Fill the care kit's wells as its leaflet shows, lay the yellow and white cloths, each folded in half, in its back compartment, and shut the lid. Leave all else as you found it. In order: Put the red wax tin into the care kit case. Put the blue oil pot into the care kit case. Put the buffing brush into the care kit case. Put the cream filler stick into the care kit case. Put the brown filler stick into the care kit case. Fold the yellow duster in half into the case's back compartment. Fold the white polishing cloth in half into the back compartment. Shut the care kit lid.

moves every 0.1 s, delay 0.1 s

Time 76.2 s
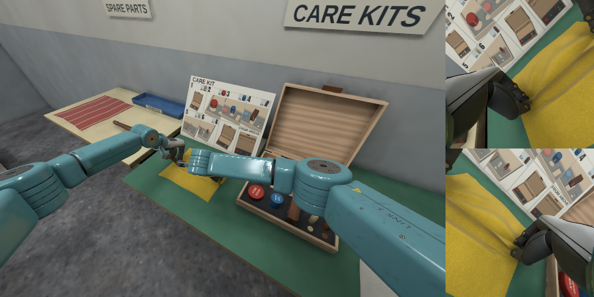C543 R493631347500600501551500586000t516534623i522547625m505545623e546569295 L451631372500600500449500414000t516472623i522459622m505460622e406567290 E500543

R500501500t502521493i498489495m498490495 L500501500t502479494
R500495500 L500496500
R500489500i495492496 L500489501
R501484500t501522492 L500484500
R500483500i495491496 L500482500
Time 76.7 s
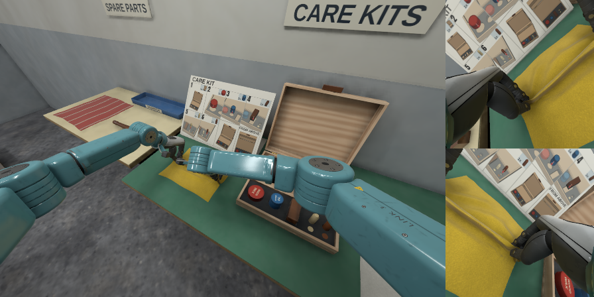C543 R493627346500600500551500586000t516534624i523546624m506545624e547568295 L451628372500600500449500414000t516471623i523458622m505460622e405566289 E500543

R500483500i497490495 L500482500
R500480500e503487504 L500479500
R500473500i500488495 L500471500
R500464500 L500462500
R500456500 L500455500e493477502
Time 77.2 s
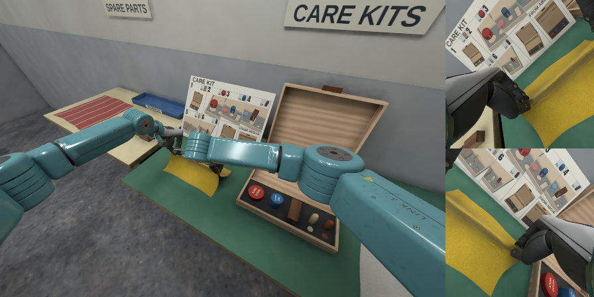C543 R493615347500600500551500586000t515534624i518548625m506544624e548562297 L451615372500600500449500414000t516471623i523458622m505459622e403561290 E500543

R500450500 L500449500e494473503
R501448499 L500447499
R501453497499498500500e504468505 L499451494500498500500
R500465494500492500500e510470504 L496462483500493500500
R500477490500487499500e516481502 L494476472499488500500
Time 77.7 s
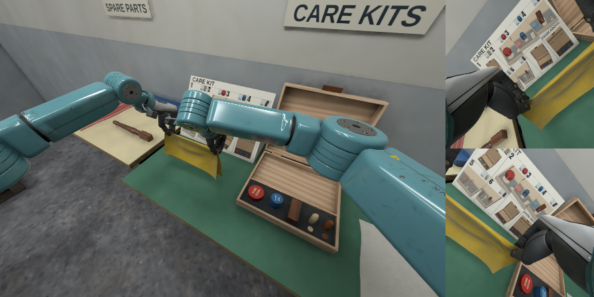C543 R494590346500600500549500587000t515534624i518547624m506544624e550548300 L450589370500600500451500413000t516471623i523458622m505459622e399548290 E500543

R500487488500484499500e518492501 L493489463499485500500
R500493489499483500500e519497501 L493497459500483500500
R500496489499482500500e520499500 L492499457500482500500
R500497488500482500500e518499500 L493499458499482500500
R500498488500484500500 L493499460499483499500
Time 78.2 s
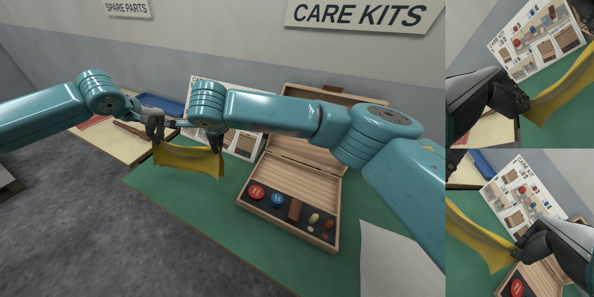C543 R494584340500600500523500597000t515534624i518547624m506544624e559543301 L447584352500600501476501403000t516471623i523458622m505459622e385544280 E500543

R501500490500486500500 L494500466499485499500
R500500494500490500500 L496500475499489500500
R500500497499494500500 L498500485499494501500
R500500499 L499501494499497500500
hold
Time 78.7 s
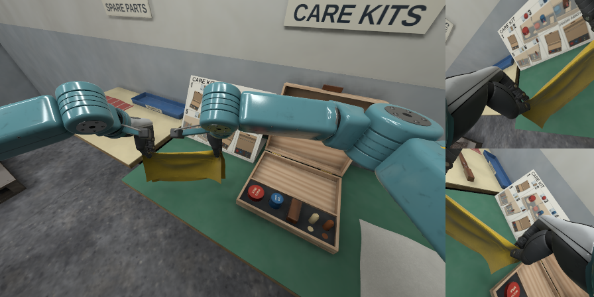C543 R494583336500600500500500600000t515534624i518547624m506544624e566543301 L444583336500600500499500400000t516471623i523458623m505459622e380544275 E500543

hold
L500500500
hold
hold
hold
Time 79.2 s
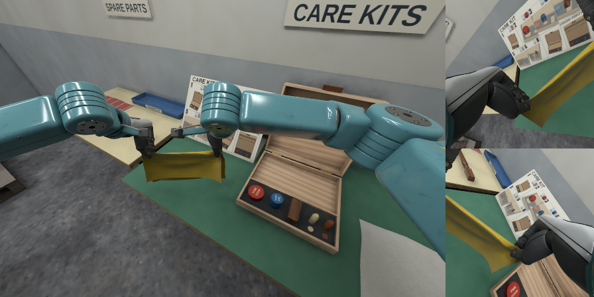C543 R494583336500600500501500600000t515534624i518547624m506544624e566543300 L444583336500600500500500400000t516471623i523458623m505459622e380544275 E500543

B500499499
B499498492
B496495480
B494491466
R502500499 B492488453
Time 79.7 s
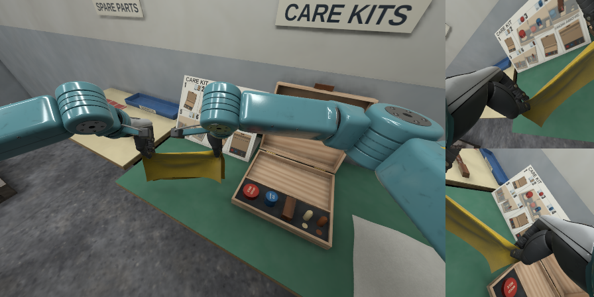C543 R494583335501600500501500600000t515534624i518547624m506544624e565543302 L444583336501600500500500400000t516471623i523458623m505459622e379544273 E500543

B490486442
B488484435
B487483431
B487483429
B488484431
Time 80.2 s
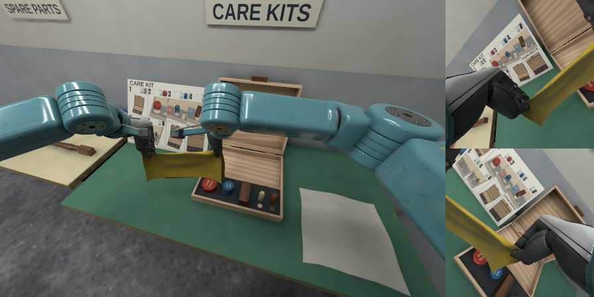C543 R494583335500600500501500600000t515534624i518547624m506544624e562543303 L444583336500600500500500400000t516471623i523458623m505459622e377544272 E500543

B489486437
B491487445
B492489455
B494492467
B497496482
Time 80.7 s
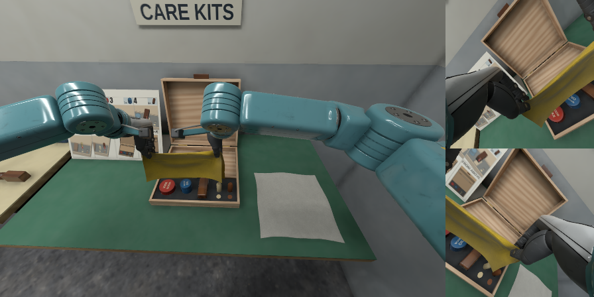C543 R494583335500600500501500600000t516534624i518547624m506544624e566543300 L444583336500600500500500400000t516471623i523458623m505459622e380544275 E500543

hold
hold
hold
hold
hold
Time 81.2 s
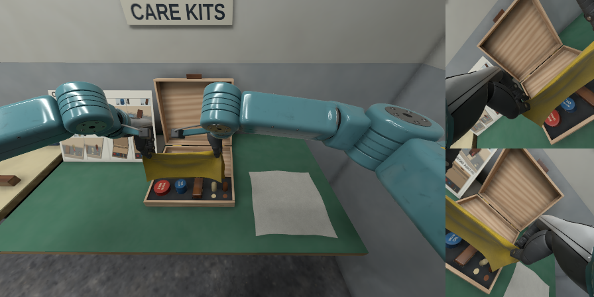C543 R494583335500600500501500600000t516534624i518547624m506544624e566543300 L444583336500600500500500400000t516471623i523458623m505459622e380544275 E500543

hold
hold
hold
R500506506501500500500 L500506506501500500500
R501512514502500500500 L500512514502500500500
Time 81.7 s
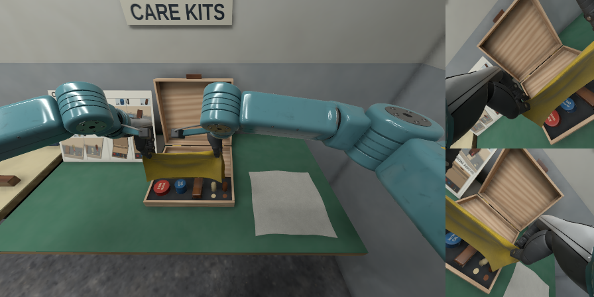C543 R494583335500600500501500600000t516534624i518547624m506544624e566543300 L444583336500600500500500400000t516471623i523458623m505459622e380544275 E500543

R501518520503500500500 L501518520503500500500
R502521523504500500500 L502521523504500500500
R501523524504499500500 L501523524504501500500
R501523524504500501500 L501523524504501501500
R501523523504500501500 L500524523504500500500
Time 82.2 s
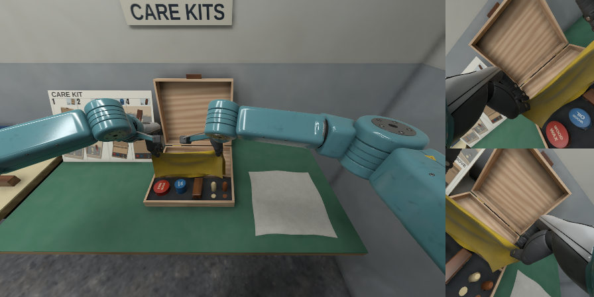C543 R494594347501600506500494600000t516534624i518547624m506544624e565548300 L444594348500600506499506400000t516471623i523458623m505459622e383549277 E500543

R500525522505500500500 L500524523505500500500
R500525522505500500500e494510499 L500525522505500500500
R500525522505500500500 L500525522505500500500
R500524522505500500500 L500525522505500500500e510511506
R500525522505500500500 L500525522505500500500e511511506
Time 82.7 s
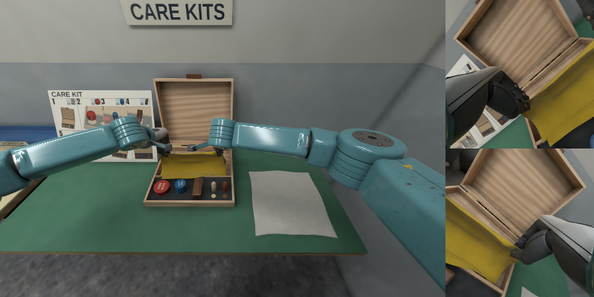C543 R495606359501599513501487599000t516534624i518547624m506544624e562555300 L445606359500599513499513401000t516471623i523458623m505459622e388556281 E500543

R500525522505500501500 L500525522506500500500e512513505
R500525522505500501500 L500525522505500500500m500505497
R500525522505500500500 L500525522505500500500
R500525521505500500500 L500524521505500500500
R500521518504500500500 L500520518504500500500
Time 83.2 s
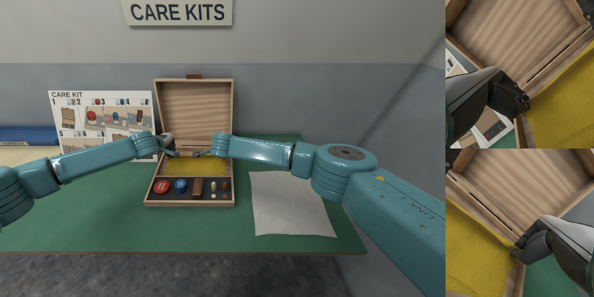C543 R495621372501598522501478598000t516534624i518547624m506544624e555562298 L445621372500598522499522402000t516471623i523458623m505459622e395563284 E500543

R500515514503500500500 L500514514503500500500
R500508507502500500500 L499508507
R500502502
hold
L500500500
hold
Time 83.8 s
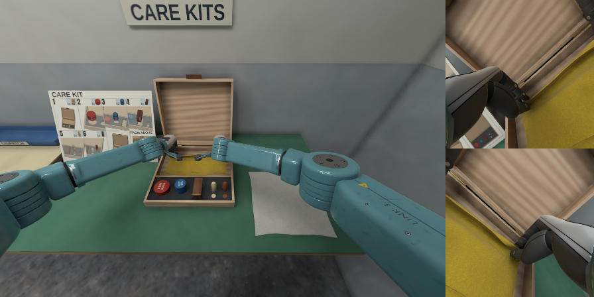C543 R495626377501597526500474597000t516534624i518547624m506544624e549566296 L445626377500597526499526403000t516471623i523458623m505459622e400568286 E500543

Rt501517494i503491496m499498497 Lt501485496i499501500m500499499
R500499500t500499500i505504501m501516503 L500499500t500501500i502485504m502480504
Rt499480501i504525503m501535503 Lt499516501i504464504m502465504
R500498500t498474501i503538501m500538502 L500499500t499522501i502462503m501463503
R500498500t499475500i501534499m499526499 L500498500t499521501i501467499m500476500
R500497500t500487499i500518498m499513498 L500497500t500511500i497486498m499485499
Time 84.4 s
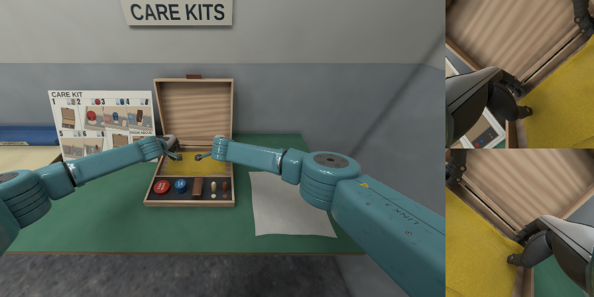C543 R495626377501597526500474597043t515516625i524573627m507575626e549566296 L444626377500597526499526403045t515485624i526425627m507425626e400567286 E500543

R500491499t500494499i500509499m500510499 L500490498i499491498m500491499
R500482496t500498500i500506500m500506500 L500482496i498493499
R500473493t500500501i500503500m500502500e514485506 L500473494m500498500
R500468493t500501500i500501500m500499500e514482507 L501467493i500499500e489483499
R509469491t500501500i500499500e522483505 L509469491i500501500e493483501
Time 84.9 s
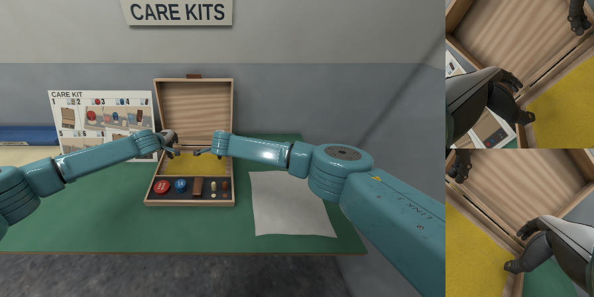C543 R495618375500597526501474597064t515507624i524586625m506587625e553562298 L445618376500597526499526403063t515492624i523413625m506414625e397564285 E500543

R523473486498500500500m500499500e536486502 L523473486498500500500
R536482480496500500500e546488499 L536482480497500500500i500501500
R543492476496500500500e551492494 L544492476496500500500
R546499475496500500500e552496489 L546499475495500500500
R547501474495500500500e551496485 L547500474496500500500
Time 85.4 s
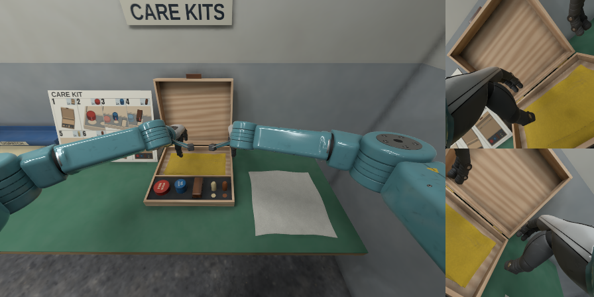C543 R511606365500598522500478598062t515508624i524585625m506586625e573555298 L461607365500598521499521402063t515492624i524414625m506414625e399559288 E500543

R548501473495500500500e549496482 L548500474496500500500
R548500474495500500500e547495479 L547500474496500500500
R548501474495500500500e544494476 L547500474495500500500
R547501474495500500500 L547500474495500500500
R547501474495500500500 L547500474496500500500
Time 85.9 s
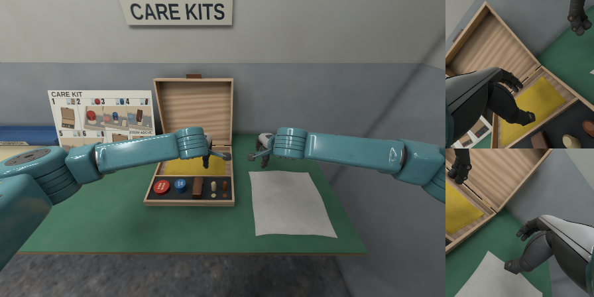C543 R536606350500599514500486599062t515508624i524585625m506586625e599553287 L486606351500599514500514401063t515492624i524414625m506414625e414561295 E500543

R547500474495500500500 L547500474496500500500
R547500474495500500500 L547500475496500500500e541501506
R547500474496500500500 L547500474496500500500e542499503
R547500474496500500500 L547500474496500500500e543500500
R546500474495500500500 L547500474496500500500e544498498
